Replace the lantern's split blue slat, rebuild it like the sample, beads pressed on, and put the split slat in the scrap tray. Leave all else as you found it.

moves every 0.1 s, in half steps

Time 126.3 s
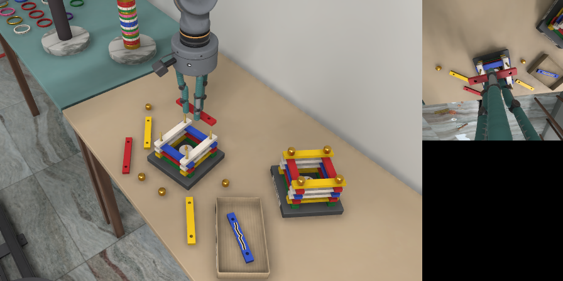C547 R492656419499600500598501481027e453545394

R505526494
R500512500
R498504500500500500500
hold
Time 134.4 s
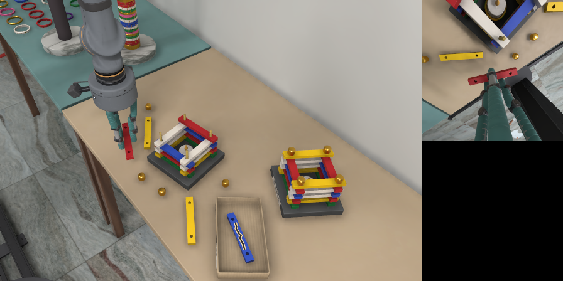C547 R447674411501600500571500429027e438540404

R547438484500462502500
R557450481500460500500
R565460481500462500500
R570470478500462500500
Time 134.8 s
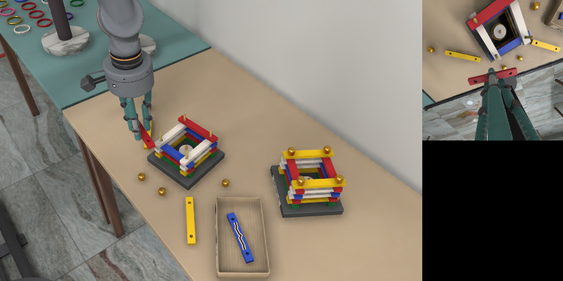C547 R459660407500600500590500456027e441531395

R578480475500462500500
R582486473500464500500
R566500478500472500500
R543510486500482498500
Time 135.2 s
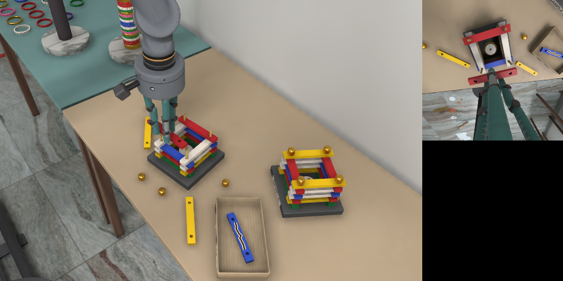C547 R474657402499600500598501478027e449533387

R520512494
R506508499
R500504500
hold
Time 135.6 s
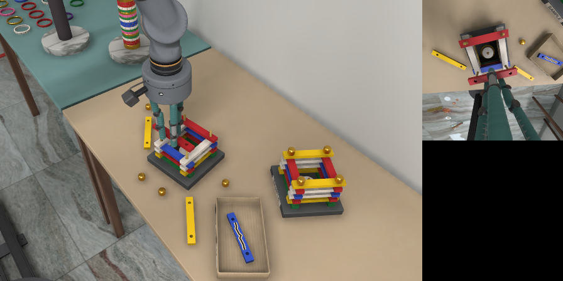C547 R478659401500600500599500484027e451535387

hold
R500500500
R500504500
R500510500
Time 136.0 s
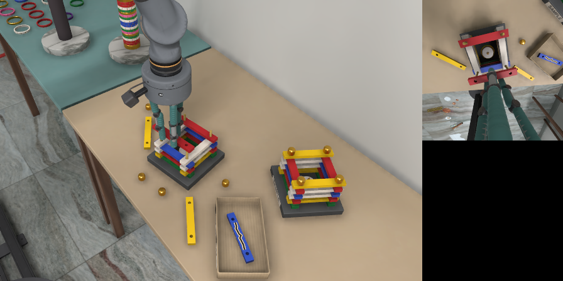C547 R478660401500600500599500483027e451535387

R500512500
R500510500
R500510500
R500512500
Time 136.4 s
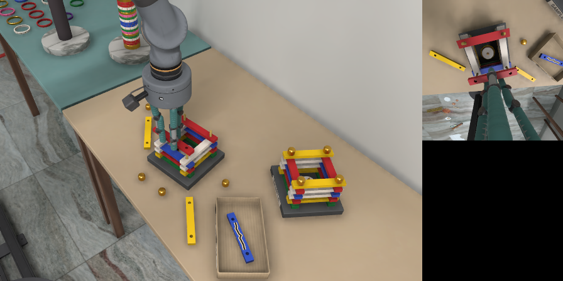C547 R478663401500600500599500483027e452537388

R500512500
R500510500
R500510500
R500510500
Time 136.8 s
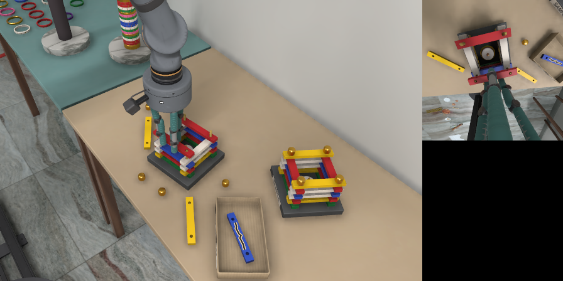C547 R478665401500600500599500483027e453539388

R500512500
R500512500
R500510500
R500510500
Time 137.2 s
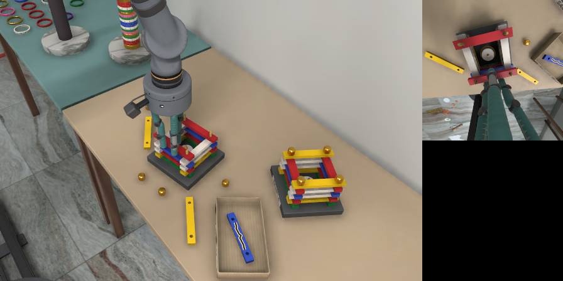C547 R478667401500600500599500483027e454541388

R500510500
R500508500
R500504500
hold
hold
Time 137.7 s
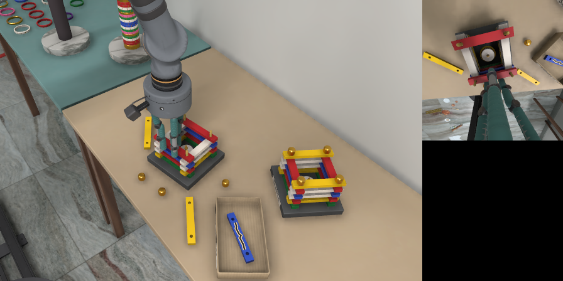C547 R478669401500600500599500483027e454542389

R500500500500500500516
hold
hold
hold
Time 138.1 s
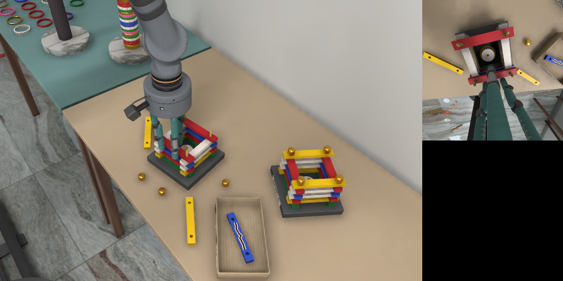C547 R478669401500600500599500483038e454542389

hold
hold
R500492500
R500478500
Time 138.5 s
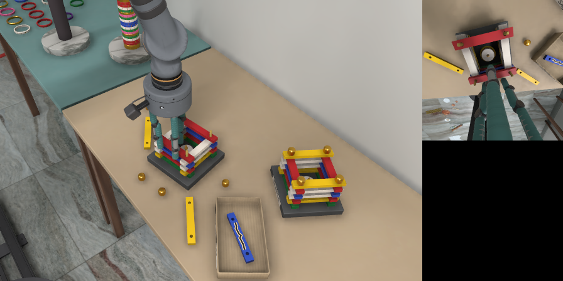C547 R478668401500600500599500483044e454542389

R496454504500504500500
R491426511500514500500
R480424528500522500500
R466444549500528502500
